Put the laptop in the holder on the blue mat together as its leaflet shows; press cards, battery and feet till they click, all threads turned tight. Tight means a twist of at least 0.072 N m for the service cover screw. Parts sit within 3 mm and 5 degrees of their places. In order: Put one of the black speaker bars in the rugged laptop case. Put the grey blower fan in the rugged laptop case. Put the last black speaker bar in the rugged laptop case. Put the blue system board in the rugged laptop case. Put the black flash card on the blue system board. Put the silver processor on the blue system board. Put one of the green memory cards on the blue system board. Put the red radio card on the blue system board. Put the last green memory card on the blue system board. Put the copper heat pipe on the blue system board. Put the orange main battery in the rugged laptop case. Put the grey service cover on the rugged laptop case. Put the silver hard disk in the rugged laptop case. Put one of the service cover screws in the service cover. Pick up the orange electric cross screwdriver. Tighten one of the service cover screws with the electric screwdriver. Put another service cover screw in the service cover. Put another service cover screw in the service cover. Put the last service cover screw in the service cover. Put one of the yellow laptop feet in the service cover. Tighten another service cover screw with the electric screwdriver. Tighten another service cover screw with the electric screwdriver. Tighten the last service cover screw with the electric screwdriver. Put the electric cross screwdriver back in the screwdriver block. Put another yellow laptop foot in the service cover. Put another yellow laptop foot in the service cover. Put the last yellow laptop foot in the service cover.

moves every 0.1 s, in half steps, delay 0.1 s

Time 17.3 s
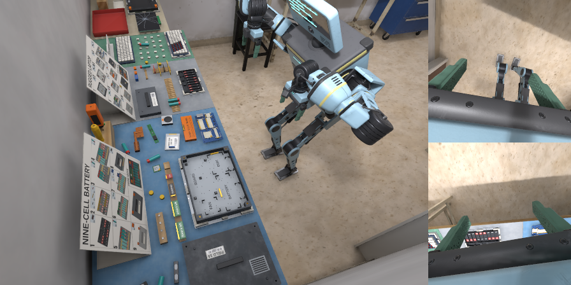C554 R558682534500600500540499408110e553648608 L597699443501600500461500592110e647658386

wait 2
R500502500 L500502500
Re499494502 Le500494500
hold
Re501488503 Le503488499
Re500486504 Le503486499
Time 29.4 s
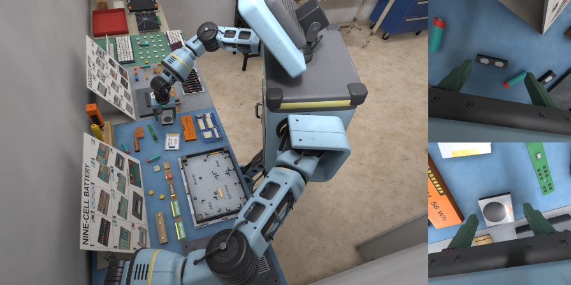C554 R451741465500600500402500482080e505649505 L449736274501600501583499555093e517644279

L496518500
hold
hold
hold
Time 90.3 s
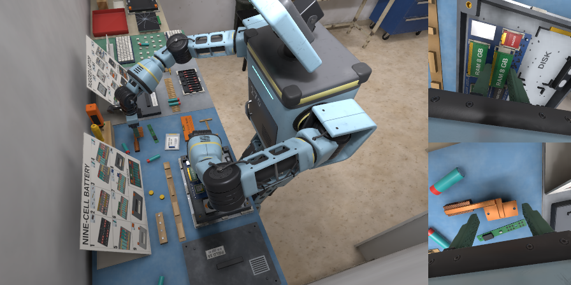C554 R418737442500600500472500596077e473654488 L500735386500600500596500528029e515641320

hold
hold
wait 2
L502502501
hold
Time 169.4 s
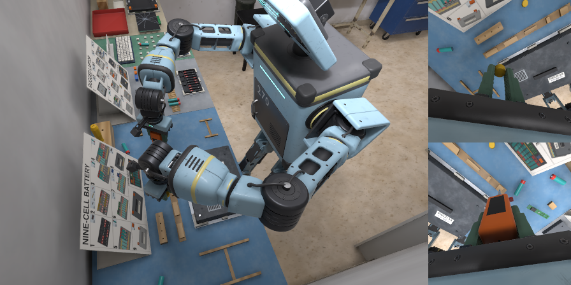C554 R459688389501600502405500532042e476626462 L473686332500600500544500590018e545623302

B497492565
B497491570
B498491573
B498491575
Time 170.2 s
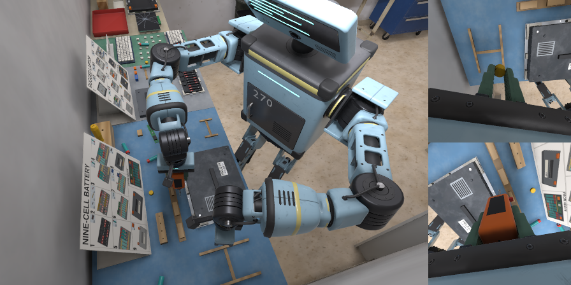C554 R482688348499600503400500490042e467626422 L518686302500600500504500600018e596623304

B498494550
B498495539
B499497527
B500498515
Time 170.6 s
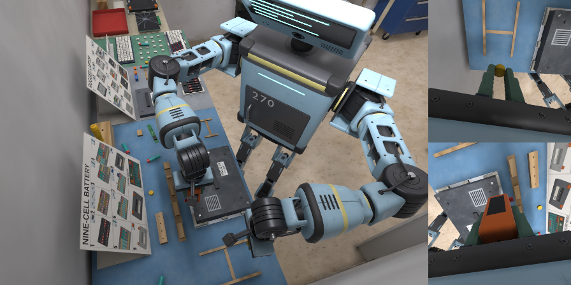C554 R494688336499600503403500475042e469626407 L538686296500600500488500599018e614623310

hold
hold
hold
hold
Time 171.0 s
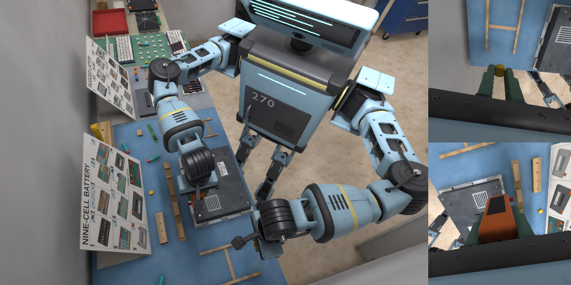C554 R496688334499600502404500472042e469626404 L541686296500600500485500599018e617623312

hold
hold
hold
R506496498497500499500
R512494496494498499500
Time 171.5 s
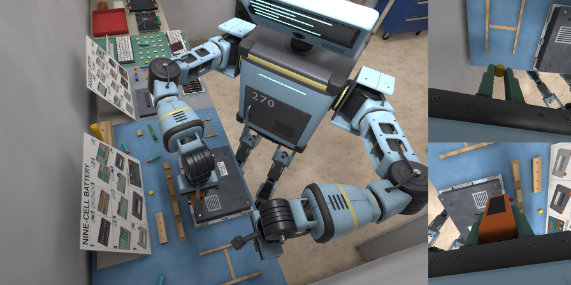C554 R496688334499600502404500472042e469626404 L541686296500600500485500599018e617623312

R509496496
hold
hold
hold
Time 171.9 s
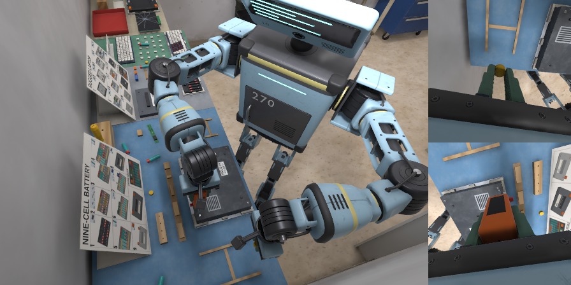C554 R498688334499600500404499471042e469626404 L541686296500600500485500599018e617623312

hold
hold
hold
R498496501
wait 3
R505504497503500498500
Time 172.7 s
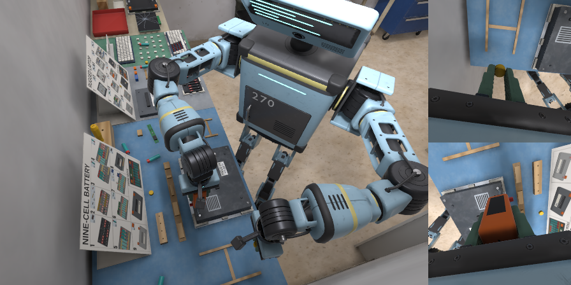C554 R498688334499600500404499471042e469626404 L541686296500600500485500599018e617623312

R508508494506500498500
R507510495
R502512499
R499514503
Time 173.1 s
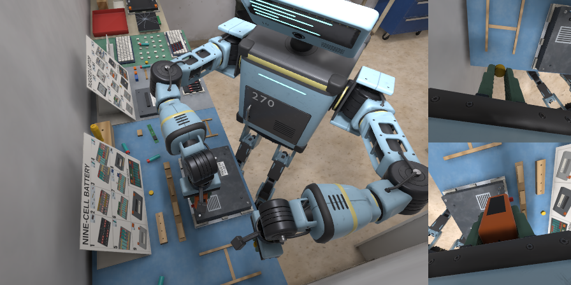C554 R499690333500600503404501472042e470627402 L541686295500600500485500599018e617623312

R499512503
R500512500
R502512499
R500512500
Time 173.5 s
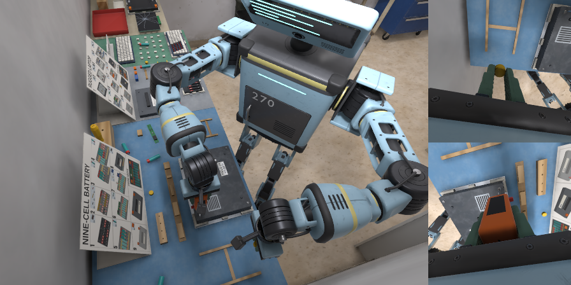C554 R499693333500600502404501472042e470629402 L541686296500600500485500599018e617623312

R501516502
R498518501
hold
R498518501
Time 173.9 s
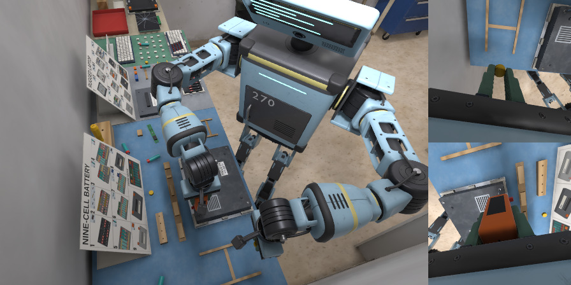C554 R499693333500600502404501472042e471629402 L541686296500600500485500599018e617623312

hold
R499520503
hold
hold
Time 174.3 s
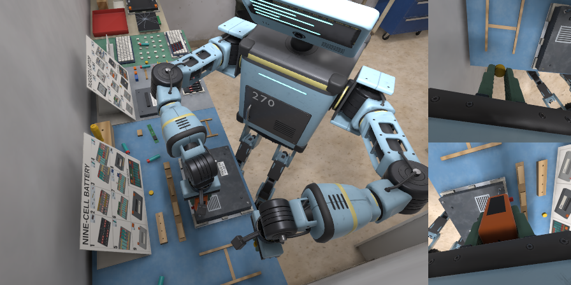C554 R499693333500600502404501472042e470629402 L541686296500600500485500599018e616623312

hold
hold
hold
hold
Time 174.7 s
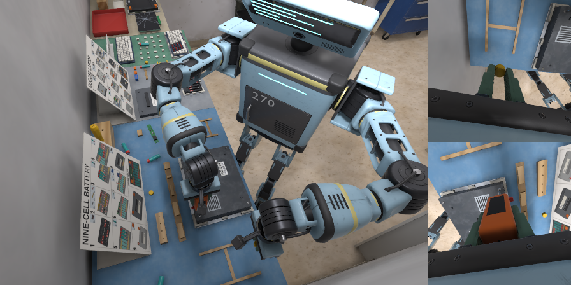C554 R499693333500600502404501472042e470629402 L541686296500600500485500599018e617623312

hold
R498518501
hold
R501518502
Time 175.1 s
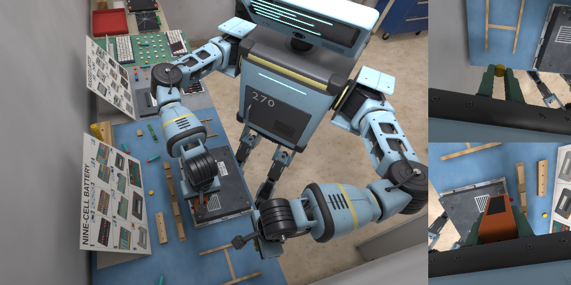C554 R499694333500600502404501472042e470629402 L541686296500600500485500599018e617623312

R501518502
hold
R498518501
hold
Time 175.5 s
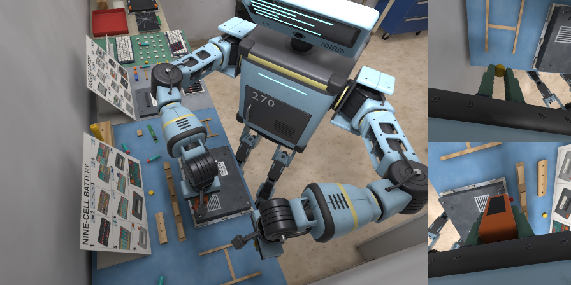C554 R499694333500600502404501472042e470629402 L541686296500600500485500599018e617623312

hold
hold
R499516503
hold
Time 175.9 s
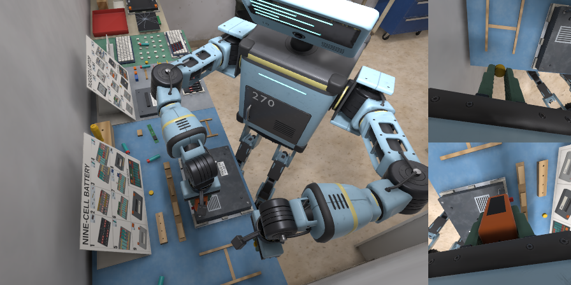C554 R499694333500600502404501471042e470630402 L541686296500600500485500599018e617623312

hold
hold
hold
hold
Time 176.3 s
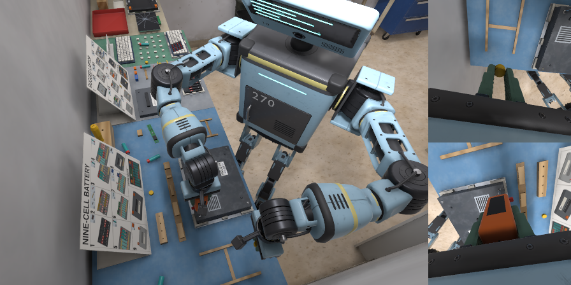C554 R499694333500600502405501470042e470629402 L541686296500600500485500599018e617623312

hold
hold
R498516501
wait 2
R498512501502496499500
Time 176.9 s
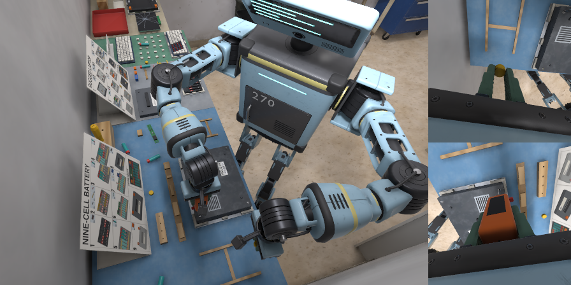C554 R499694333500600502405501470042e470630402 L541686296500600500485500599018e617623312

R498508501502490499500
R498498501500492500500
R499486503
R500474500
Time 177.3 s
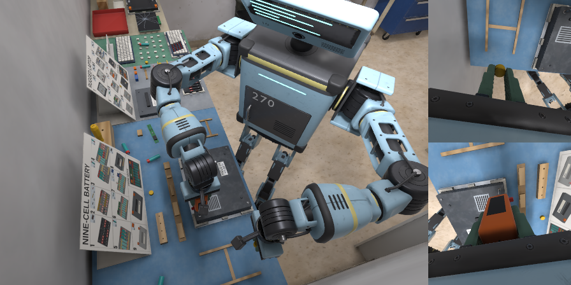C554 R499694333500600502406501465042e470630402 L541686296500600500485500599018e617623311

R508468502
R550474516500502500500
R596480531500504500500
R617486536500504500500
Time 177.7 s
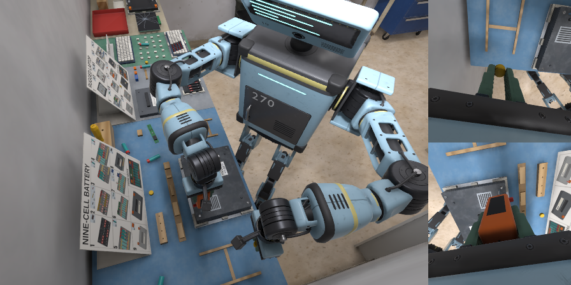C554 R503688334500600502406501466042e470626403 L541686296500600500485500599018e617622312

R623494537499506498500
R621500538499506498500e540486473
R615502537497504499500e546486471
R594502530498504501500e541492474
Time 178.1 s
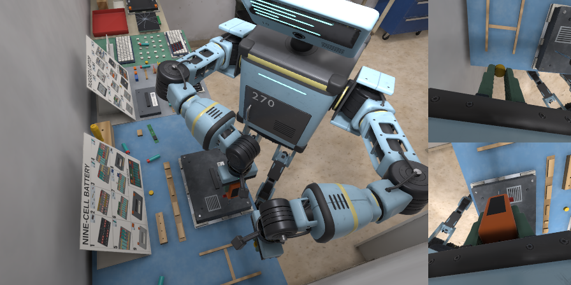C554 R530687342500600501405500469042e477623398 L541686296500600500485500599018e617623312

R568502521e531498478
R540502512501502497500e518500488
R519502506e509498496
R507500503
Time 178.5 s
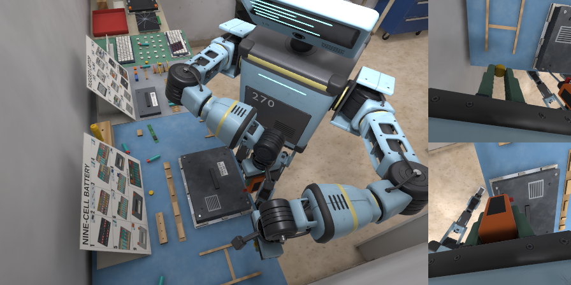C554 R546687347500600500404500471042e485622393 L541686296500600500485500599018e617623311

hold
hold
hold
hold
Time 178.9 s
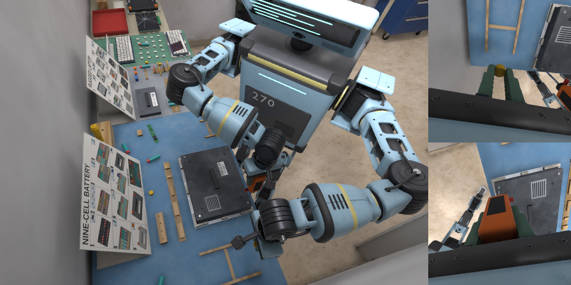C554 R547688348500600500404500472042e485622393 L541686296500600500485500599018e617623312

hold
R501504494503500501500 L500452500
R502510492506500501500 L500410500
R502514496 L501422502
R502518499 L501464504
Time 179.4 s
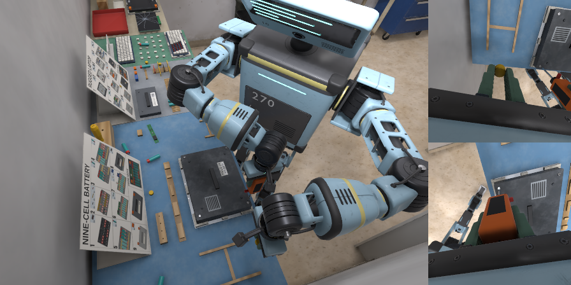C554 R547689347500600502404500472042e486623392 L541676295500600500485500599018e617618312

R500516500 L498486501
R500512500
R500512500 L500502500
R500514500
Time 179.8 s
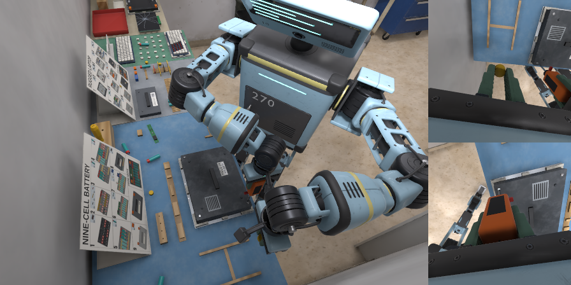C554 R547692347500600502404500472042e487625391 L541671296500600500485500599018e617616313

R498514501
R498518501
R498520501
hold
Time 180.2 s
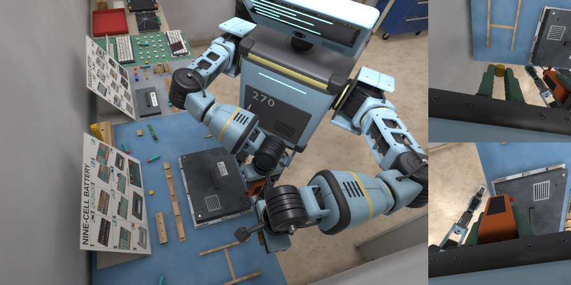C554 R547693347500600502404501472042e487625391 L541671296500600500485500599018e617616313

R498522501
hold
hold
hold
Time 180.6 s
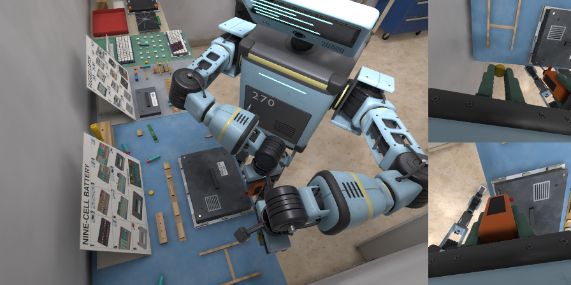C554 R547693347500600502404501472042e487625391 L541671296501600500485500599018e617617313

hold
hold
R498522501
hold
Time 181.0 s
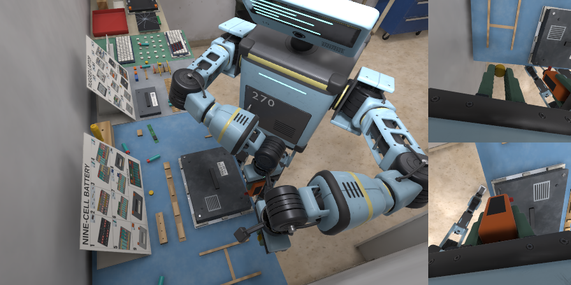C554 R547693347500600502404501472042e487625391 L541671296500600500485500599018e617617313

hold
hold
hold
hold
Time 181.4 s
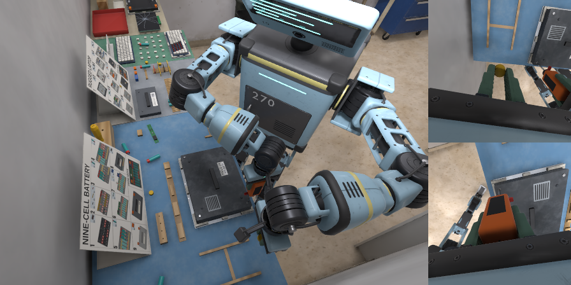C554 R547694347500600502404500472042e487626391 L541671296500600500485500599018e617617313

hold
R498520501
hold
R498520501
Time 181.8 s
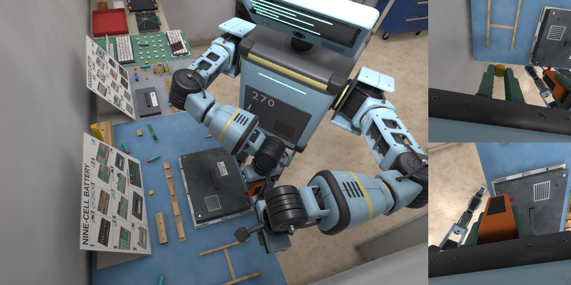C554 R547694347500600502404500472042e487626391 L541671296500600500485500599018e617617313

hold
hold
R498518501
hold
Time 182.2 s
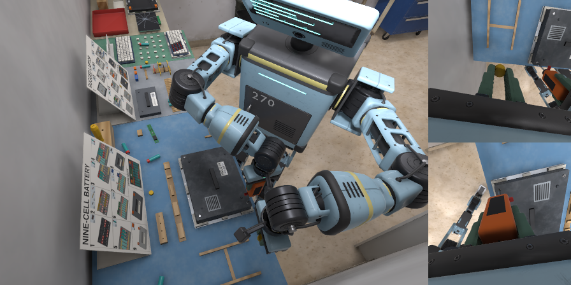C554 R547694346500600502404500471042e487626391 L541671296500600500485500599018e617617313

hold
R498520501
hold
hold
R498516501502496499500
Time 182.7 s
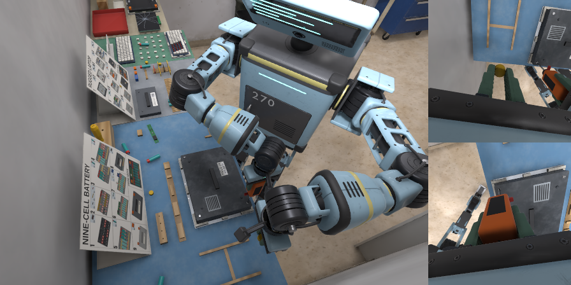C554 R547694347500600502405500470042e487626391 L541671296500600500485500599018e617617313

R498510501502490499500
R498500501
R498488501
R498476501501498502500
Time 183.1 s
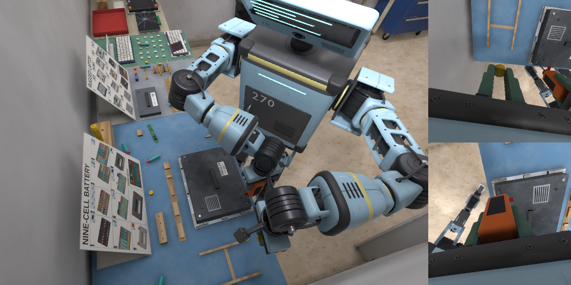C554 R547694346500600502406501466042e487626391 L541671296500600500485500599018e617617313

R493470505 L500506507
R454474529 L499536534500498500500e506506498
R410480552502502499500 L498570564500496500500e508516494
R386486567 L496586585502494499500e503526493
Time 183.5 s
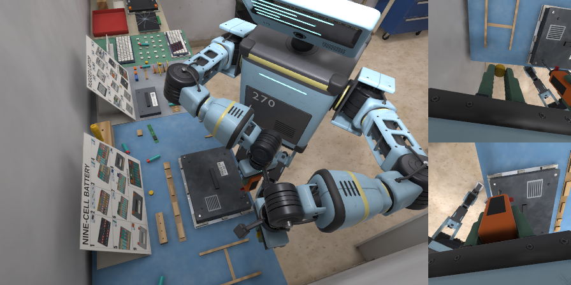C554 R540688351499600503406500465042e483623394 L541676301500600500484500599018e617617313

R383494571502502499500 L496592593502494499500e494532495
R385496569 L497592594500494500500e485532496
R387498568 L499594593500492500500e474536498
R385500569503502501500 L497594594502492499500e468540500
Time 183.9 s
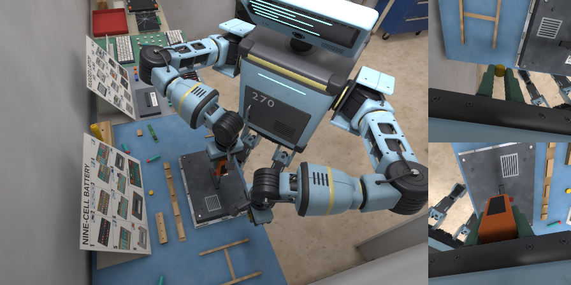C554 R515687365500600503406501466042e461621413 L540696321501600499479501598018e616623312

R384498568 L494592594502494499500e460542506
R384502568500502500500 L497596594502494499500e455548509
R384498568500502500500 L499590590501494502500e455550512
R385500569 L499578576500496500500e457546512
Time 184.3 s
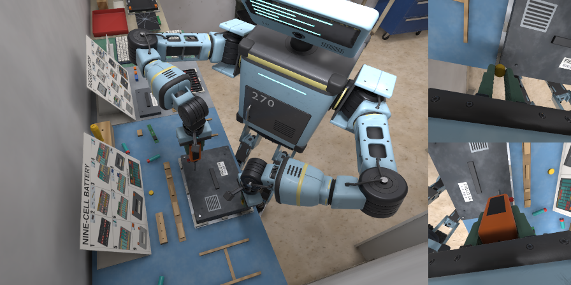C554 R489687380500600502406501467042e448623439 L539716342501600500474500597018e607632313

R387500568 L498562557500496500500e465540512
R386498567501502502500 L499538534
R386498567 L501520516
R386498567 L502508506
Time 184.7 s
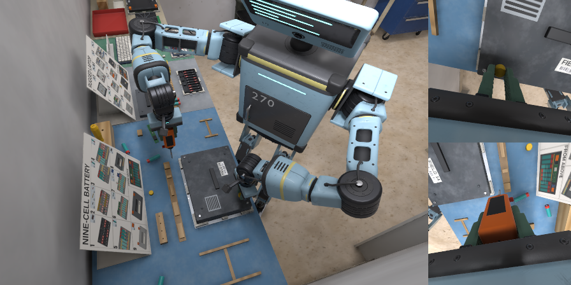C554 R464687395500600503405501468042e443626465 L539728353500600500472500596018e600641315

R386500567500502500500 L501504502
R386500567
R387500566501502502500
R394500561
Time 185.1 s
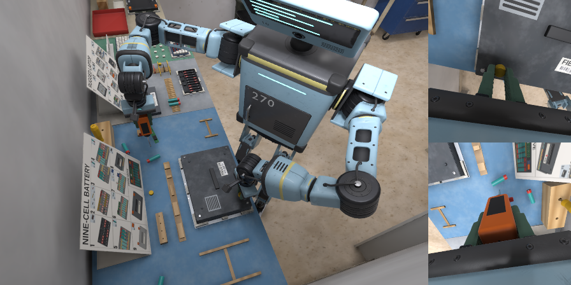C554 R438687410500600503405501469042e445631484 L539728353500600500472500596018e600641315

R405500553
R435502535e505498514
R466502518
R488500504
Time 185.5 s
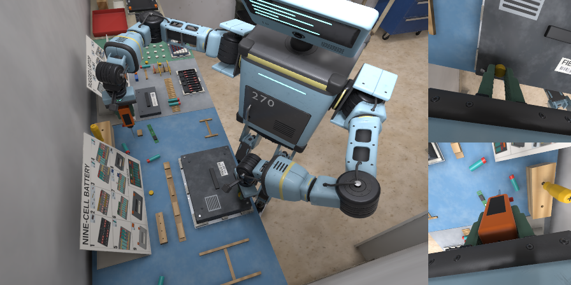C554 R421688421500600503405501470042e447633491 L539728353500600500472500596018e600641315

R498500501
R500498500
R500496500500502500500
hold
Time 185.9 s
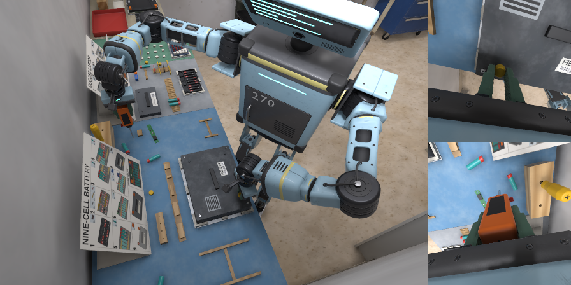C554 R420688421500600503405500470042e447632492 L539728353500600500472500596018e600641315

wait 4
L501500502
hold
hold
hold
L507506500
L513514498501500502500
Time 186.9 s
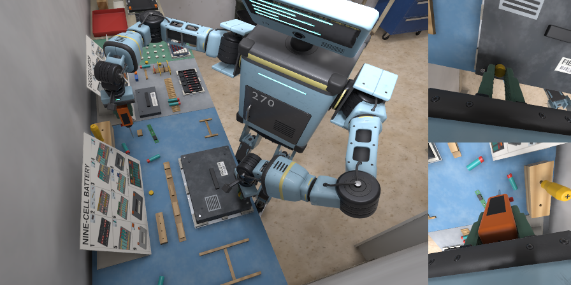C554 R420688421500600503404501471042e447632492 L539728354500600500472500596018e600641315

L511520498
L504522499
L500518500
L500512500
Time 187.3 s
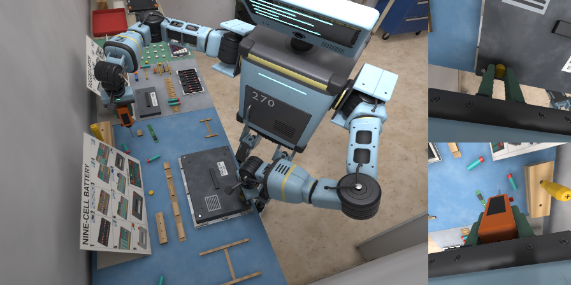C554 R420688421500600503404501471042e447632492 L541732353500600501472499596018e601644315

L500512500
L500512500
L500514500
L500520500
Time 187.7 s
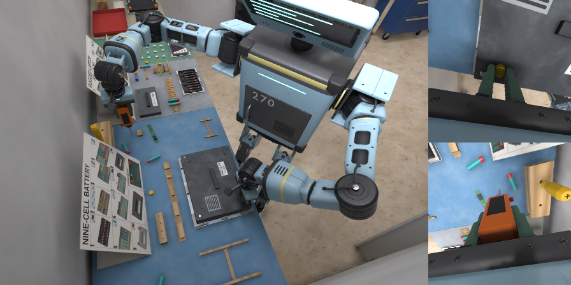C554 R420688421500600503404500471042e447632492 L541734353500600501472499596018e601645315

R499500498
hold
L502514499
hold
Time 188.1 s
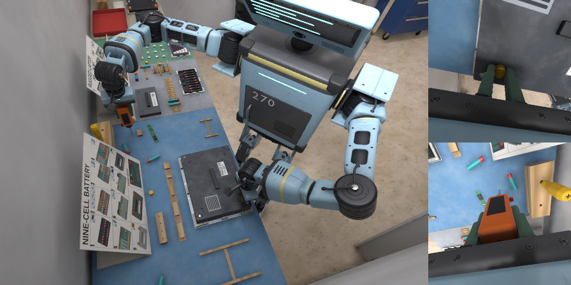C554 R420688421500600503404501471042e447632491 L541735353500600500472500596018e601646315

hold
R462492512 L502508499
R421488526 L502502499500500500510
R399488533497500499500 L502500499
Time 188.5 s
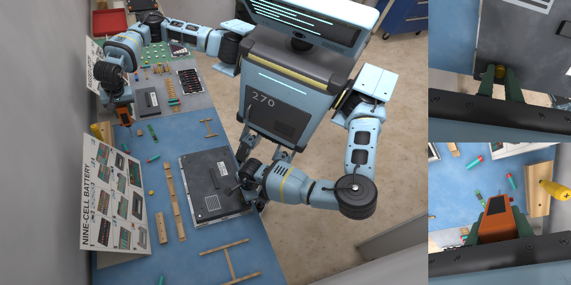C554 R417688422500600503404501470042e447632491 L541735353499600501472499596018e601646315

R392486538
R389486540
R394488537499500503500
R418494530e492488460
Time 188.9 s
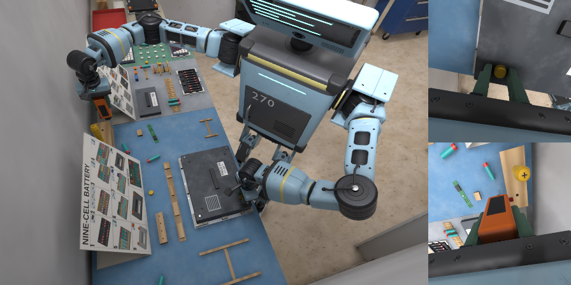C554 R394685430501600501404501470042e446632486 L541735353499600500472499596028e601646315

R448496519499500503500
R471496510
R485498506 L501498502
R492500503 L500486500
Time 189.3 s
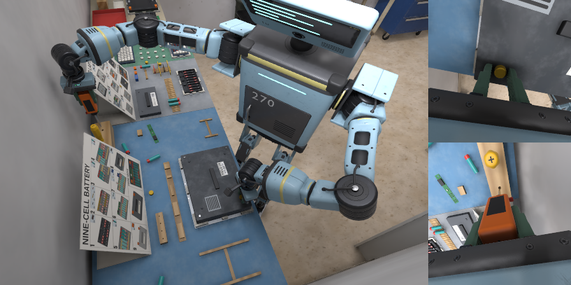C554 R381685435500600500404500470042e444630479 L541735353500600500472499596028e601646315

L500470493e502476496
L505464458
L510466420
L510476406
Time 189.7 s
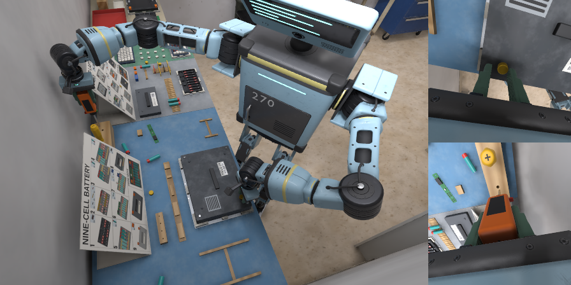C554 R380685435500600500404500470042e444631478 L541730349500600500472500596028e603642314

L509488414
L506498442
L502502472
L502502492
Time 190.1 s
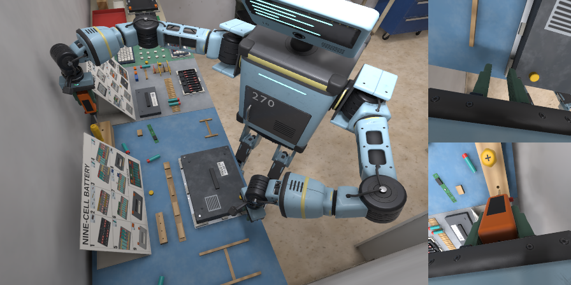C554 R380685435499600500404500470042e444630478 L543726332500600501472499596028e612639311

L501502497
hold
hold
R505502494503502501500 L501500502
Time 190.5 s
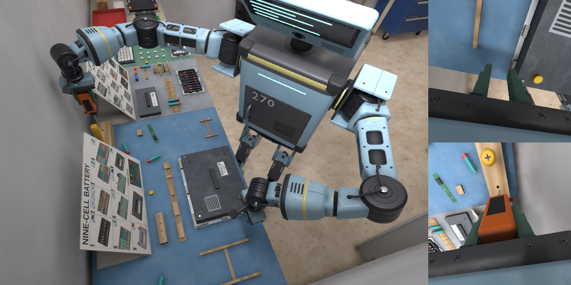C554 R380685435500600500404500471042e444630478 L543727330500600500472499596028e612640311

R510506486504504499500
R508510490
R503512498
R501512502
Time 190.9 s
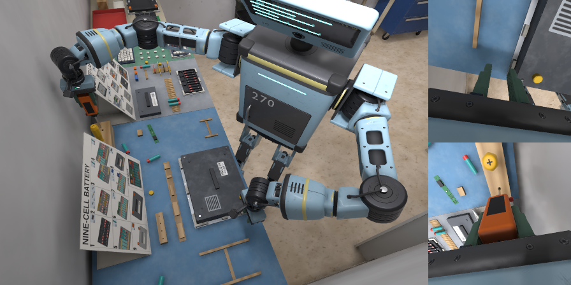C554 R381687433500600502404500472042e444631477 L543727330500600500472500596028e612640311

R500512500
R500512500
R500512500
R500510500
